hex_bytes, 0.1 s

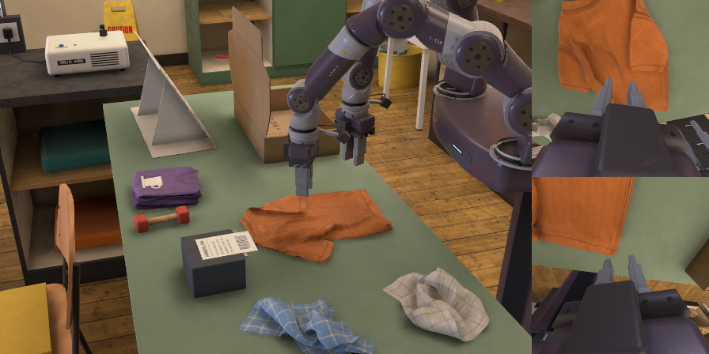R 214 716 1467, 2 100 1, -59 0 81, 30. L 82 720 1318, 2 100 0, 28 0 96, 30. Base. Camera 815, 0 47 89, 100 1 0

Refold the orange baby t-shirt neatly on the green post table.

7ED7E185B8027FA8C2A1282082285280180176FA16800800800
